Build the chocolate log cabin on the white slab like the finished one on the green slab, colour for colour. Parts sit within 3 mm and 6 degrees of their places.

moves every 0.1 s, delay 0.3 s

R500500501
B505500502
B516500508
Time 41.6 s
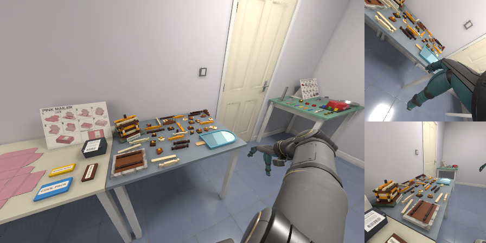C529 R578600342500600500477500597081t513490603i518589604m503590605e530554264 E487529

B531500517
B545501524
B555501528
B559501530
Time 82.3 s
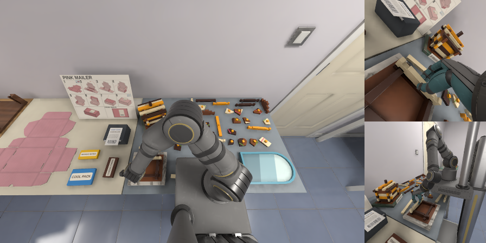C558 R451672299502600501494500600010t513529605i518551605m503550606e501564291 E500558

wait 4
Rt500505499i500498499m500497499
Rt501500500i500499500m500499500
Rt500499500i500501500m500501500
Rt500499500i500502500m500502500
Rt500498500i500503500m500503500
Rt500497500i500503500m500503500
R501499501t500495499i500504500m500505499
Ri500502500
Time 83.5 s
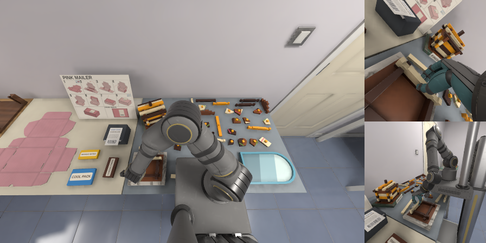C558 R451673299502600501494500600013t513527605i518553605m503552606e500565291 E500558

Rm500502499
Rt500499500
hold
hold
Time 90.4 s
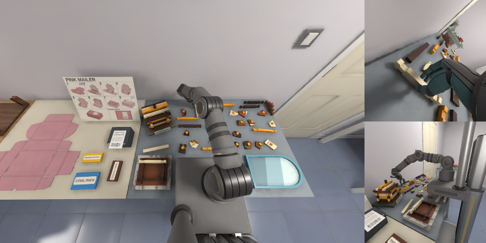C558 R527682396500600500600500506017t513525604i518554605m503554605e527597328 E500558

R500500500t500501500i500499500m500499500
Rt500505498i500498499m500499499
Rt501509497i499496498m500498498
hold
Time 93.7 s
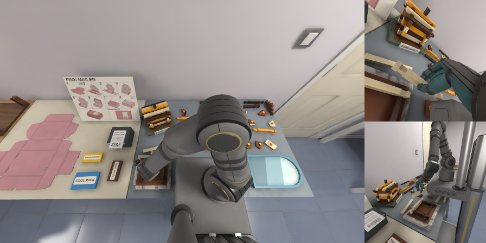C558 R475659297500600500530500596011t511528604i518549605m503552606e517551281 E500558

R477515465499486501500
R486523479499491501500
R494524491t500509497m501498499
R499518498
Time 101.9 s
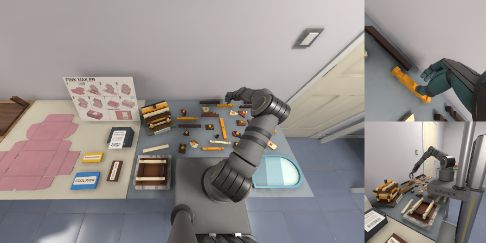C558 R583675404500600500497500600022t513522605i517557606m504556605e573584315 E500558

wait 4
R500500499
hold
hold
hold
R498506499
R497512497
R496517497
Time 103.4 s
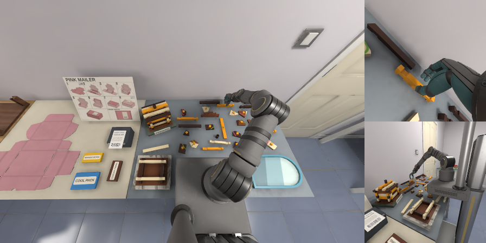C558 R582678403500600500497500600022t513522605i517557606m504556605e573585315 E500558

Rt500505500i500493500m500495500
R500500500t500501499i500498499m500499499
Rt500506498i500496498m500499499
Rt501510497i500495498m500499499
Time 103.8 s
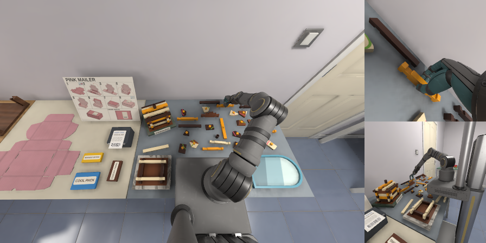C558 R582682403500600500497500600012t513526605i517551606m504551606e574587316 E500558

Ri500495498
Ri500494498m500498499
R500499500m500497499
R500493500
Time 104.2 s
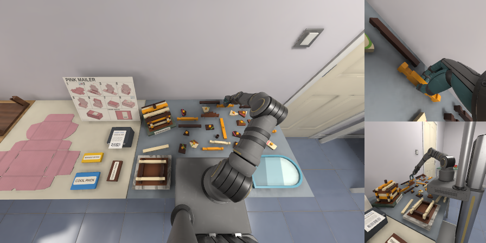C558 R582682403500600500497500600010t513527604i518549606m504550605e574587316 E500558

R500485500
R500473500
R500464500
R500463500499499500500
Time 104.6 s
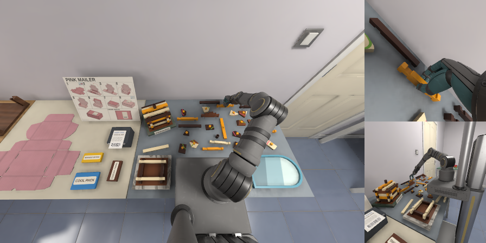C558 R582682403500600500497500600010t513527604i518549606m504550605e574587316 E500558

R500468500
R500481500
R500491500
hold
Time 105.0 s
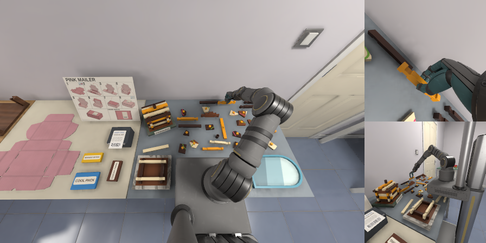C558 R582671403500600500496500600010t513527605i518549606m504550605e572580313 E500558

hold
hold
B497499500
B489496500
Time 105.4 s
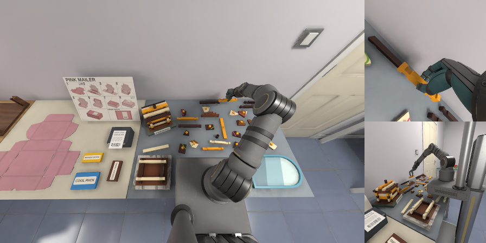C558 R582666403500600500496500600010t513527605i518549606m504550605e571577312 E500558

R501499499 B477491500
B464486500
B454482500
B446479500
B442477500
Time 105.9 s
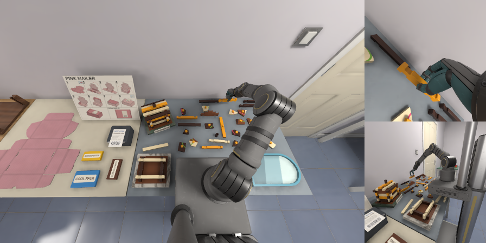C558 R582667402500600499496501600010t513527605i518549606m504550605e571577311 E500558

B439476500
B440477500
B444478500
B451481500
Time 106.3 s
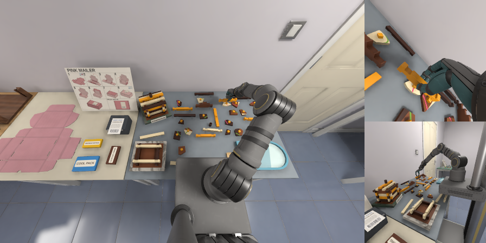C558 R582666403500600500496500600010t513527605i518549606m504550605e571577312 E500558

B459484500
B470488500
B482493500
hold
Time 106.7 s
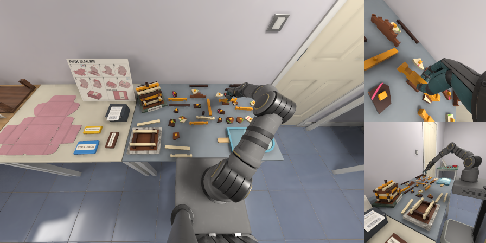C558 R582666403500600500496500600010t513527605i518549606m504550605e571578313 E500558

hold
hold
hold
hold
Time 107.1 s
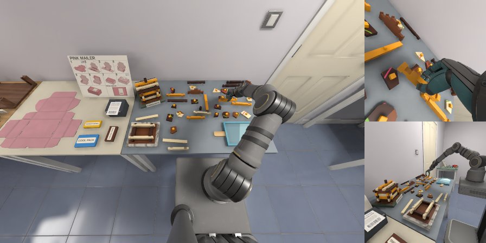C558 R581666403500600500496500600010t513527605i518549606m504550605e570578313 E500558

hold
hold
R500493500
R498485499500499500500
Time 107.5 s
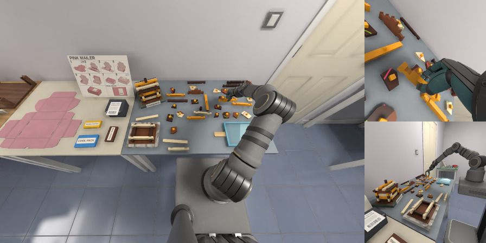C558 R582666403500600500496500600010t513527605i518549606m504550605e571577312 E500558

R489478495500496500500
R477477489500492500500
R462482482500488500500
R450488477500484500500
R444494475500482500500
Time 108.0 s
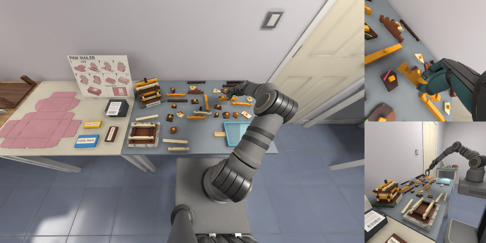C558 R581662402500600500494500600010t513527605i518549606m504550605e570575311 E500558

R442497474500480500500t502509498i499494498
R442499474500480500500
R442499473499480501500
R442499473499481501500
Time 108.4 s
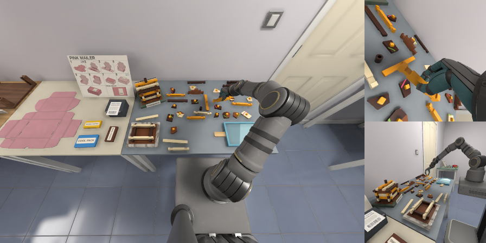C558 R565657395500600500477500597010t513527605i518549606m504550605e568567305 E500558

R442499473499481501500
R442500474500481500500
R442500474500480500500
R442500473500480500500
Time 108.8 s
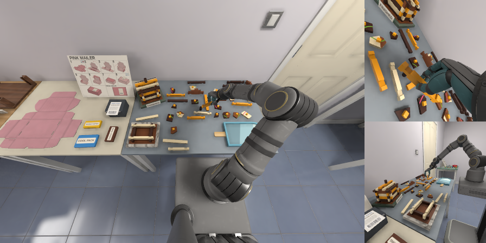C558 R544657385500600500454500589010t514527605i518549606m504550605e567563301 E500558

R442499473500480501500
R442499473500481501500
R442499474500481501500
R442499474500481500500
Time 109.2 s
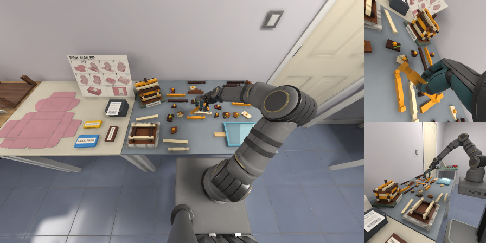C558 R523657376501600500434500575010t514527605i518549606m504550605e564561301 E500558

R443499474499481500500
R443499473499481500500
R443499473500481500500
R442500473500481501500
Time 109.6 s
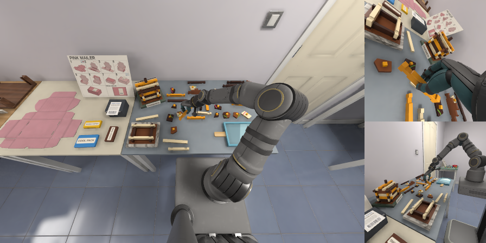C558 R502657366500600500418500557010t514527605i518549606m504550605e560561303 E500558

R442499474500481501500
R442499474500480501500
R443499474500480500500
R444501474500481500500t500509497
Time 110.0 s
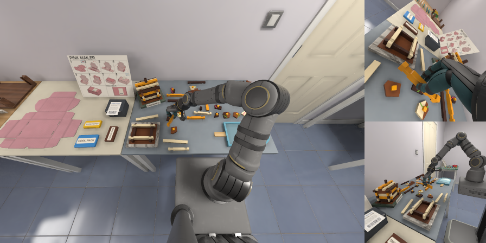C558 R482657356501600500407500536010t514527605i518549606m504550605e552561307 E500558

R448504476500483500500
R461512481500487501500
R475519488500491501500
R489520495
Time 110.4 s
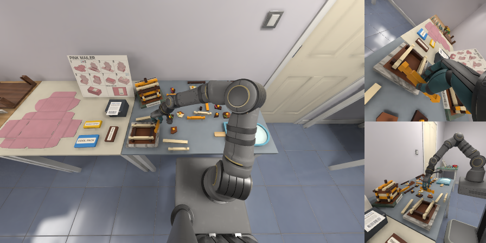C558 R461657347501600500401501513010t514527605i518549606m504550605e541565313 E500558

R496516498
R500510499
R501506500
hold
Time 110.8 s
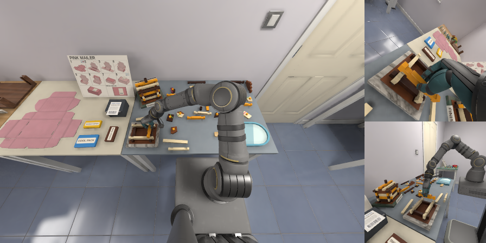C558 R450662342500600500400500500010t513527605i517549606m504550605e534571317 E500558

hold
hold
hold
hold
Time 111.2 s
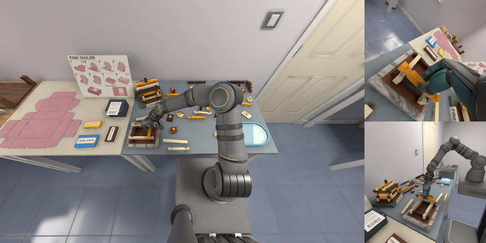C558 R449666342500600500400500500010t513527605i517549606m504550605e533572319 E500558

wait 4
R501499501
hold
hold
hold
R502501499
R502504498501499500500
R502508499
R501511499
R500511500
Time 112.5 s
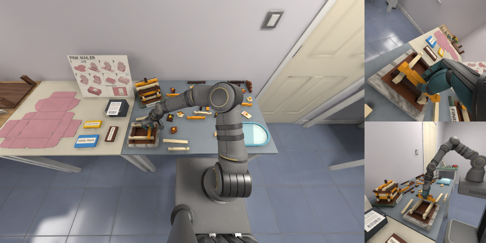C558 R449666342500600500400500500010t513527605i517549606m504550605e533572319 E500558

R500508500
R501505500
hold
hold
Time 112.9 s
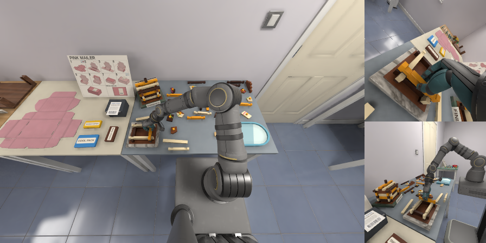C558 R449669341500600501400500499010t513527605i517549606m504550605e533574320 E500558

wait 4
Rt500504499i500497499m500499499
Rt500499500i500499500m500499500
Ri500501500m500501500
Rt500499500i500502500m500502500
Rt500498500i500502500m500503500
Rt500497500i500503500m500503500
Rt500496500i500505500m500504500
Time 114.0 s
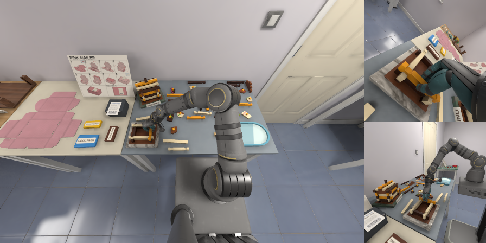C558 R450671341500600501400500499013t513526605i518551606m504551605e532575320 E500558

Rt500498500
Rt500499500
Rm500501500
hold
hold
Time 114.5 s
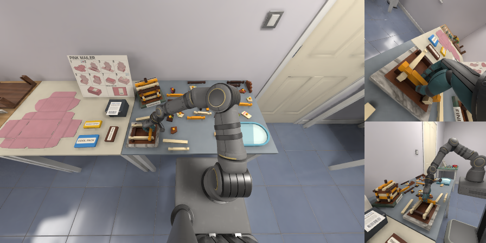C558 R450671341500600501400500499021t513522605i518556606m504555605e532575320 E500558

R501495501
R501488501
R506481502500503500500
R514477505500508500500
R524480510500513500500
R532488514500518500500
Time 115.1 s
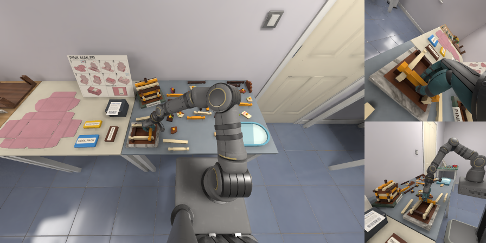C558 R450669342500600501400500499022t513522605i518557606m504556605e533574320 E500558

R536496516500521500500
R538500517499523500500
R539501517499523500500
R539502517500523500500
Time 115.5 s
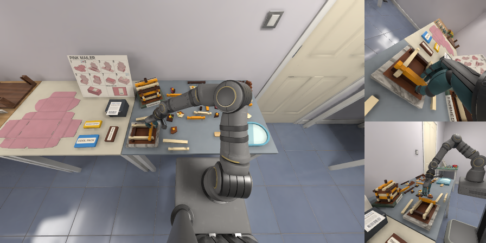C558 R456662344500600501401500513022t513522605i518557606m504556605e537567315 E500558

R539503517500523500500
R539503517500523500500
R539502517500523500500
R539502517500523500500
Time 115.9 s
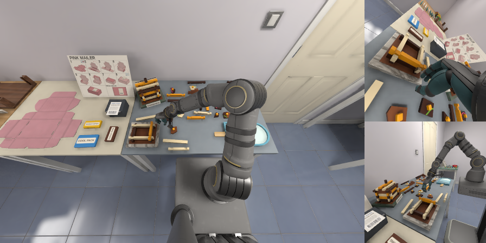C558 R470663350500600501408500540022t513522605i518557606m504556605e541562310 E500558

R538502517500522500500
R538503517500522500500
R539502517500523500500
R539502517500523499500
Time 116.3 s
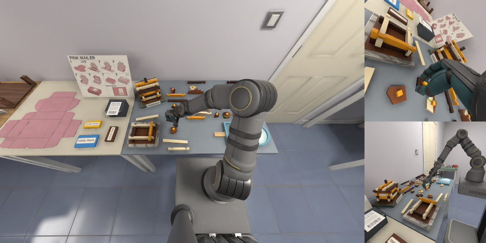C558 R483664357500600500424500564022t513522605i518557606m504556605e543558305 E500558

R538502517500523499500
R538503517500523500500
R539502517500523500500
R539502517500523500500
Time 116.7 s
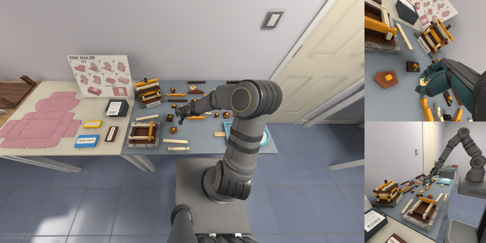C558 R497665363500600500445500583022t513522605i518557606m504556605e542556303 E500558

R538502517500522500500
R537504517500522500500
R534509515500519500500
R526516511500515499500
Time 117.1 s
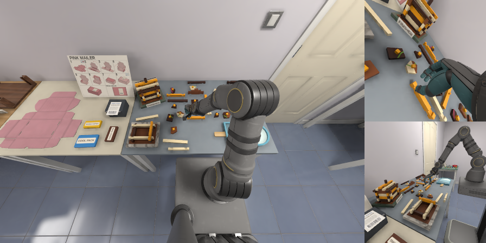C558 R511666369500600500470500595022t513522605i518557606m504556605e539556302 E500558

R517520507500510499500
R508521503e505513516
R503516501e508510512
Re506506507
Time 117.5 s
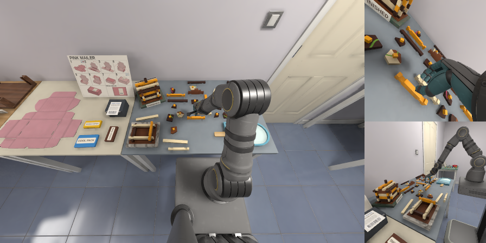C558 R523669374500600500494500600022t513522605i518557606m504556605e537558304 E500558

hold
hold
hold
hold
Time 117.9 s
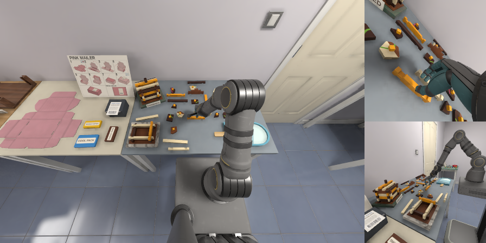C558 R524675375500600500499500600022t513522605i518557606m504556605e538561309 E500558

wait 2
R500505500
R500511499
R499517499
R499518499t500503500i500495500m500497500
R500514499t500506500i500493500m500495500
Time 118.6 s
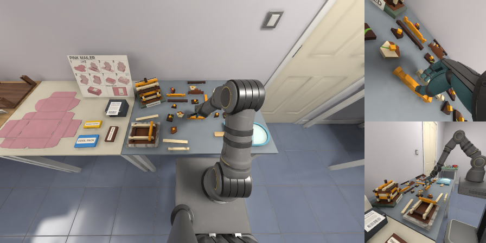C558 R524676375500600500498500600022t513522605i518557606m504556605e538561309 E500558

R501509500i500493499m500495500
Rt500505500i500493499m500495500
Rt499500500i500498500m500495500
Ri500499500m500497500
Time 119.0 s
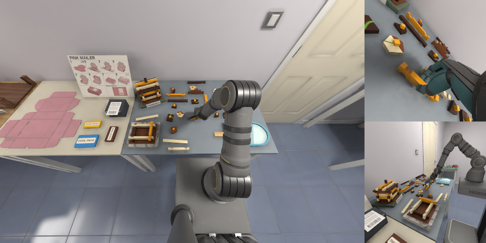C558 R524682374500600500498500600014t513526605i518552606m504553605e540565313 E500558

R500501500t500506498i500497499m500500499
Rt501512497i500494498m500499499
Rm500499499
Rm500498499
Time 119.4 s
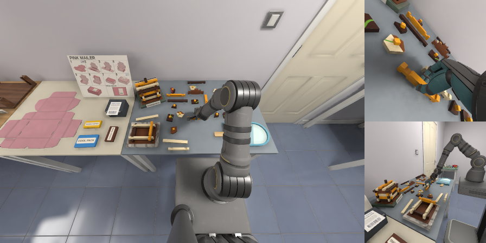C558 R524682374500600500498500600012t512525605i518549606m504549606e540566314 E500558

R500499500t501509497i499494498
R500493500
R500485500
R497473499500498501500
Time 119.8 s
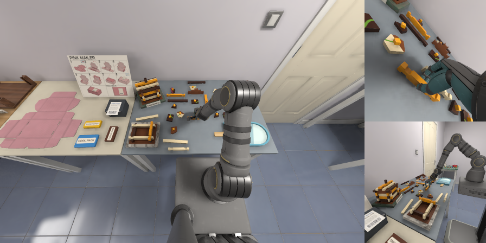C558 R524682374500600500498500600010t513527605i518549606m504550605e540566314 E500558

R491466497500496500500
R477467492500490500500
R463472488500484500500
R454481485500479500500
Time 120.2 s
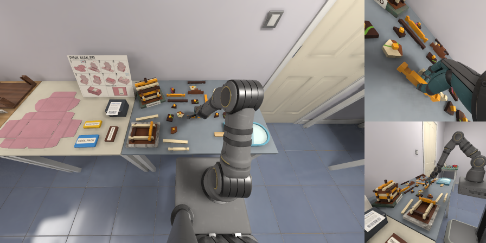C558 R523676374500600500497500600010t513527604i518549606m504550605e539563311 E500558

R450486484500478500500
R450489484500478500500
R449490484500478500500
R450490484500478501500
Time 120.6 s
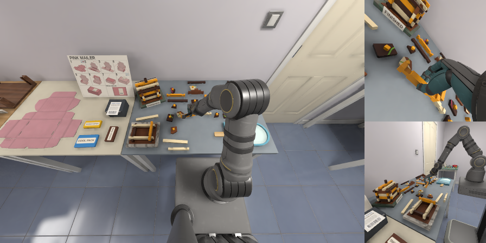C558 R510667370500600500478500597010t513527604i518549606m504550605e536557303 E500558

R450491483499478501500
R450490484500478501500
R449490484500477500500
R449490484500478500500
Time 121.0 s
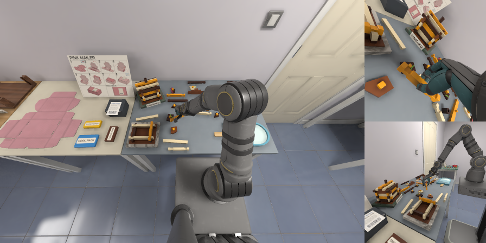C558 R492663364500600500452500588010t513527604i518549606m504550605e533555301 E500558

R450490484500478500500
R450490484500478501500
R450490484500478501500
R450490484500478501500
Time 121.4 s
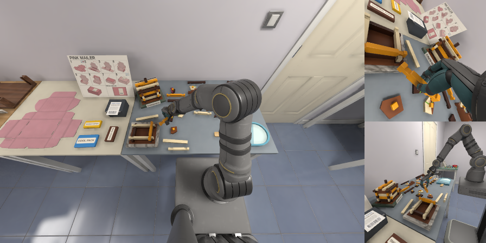C558 R474660358500600500430500571010t513527604i518549606m504550605e530556301 E500558

R450490484500478500500
R451491484500478500500
R450492484500478500500
R450494484500478501500
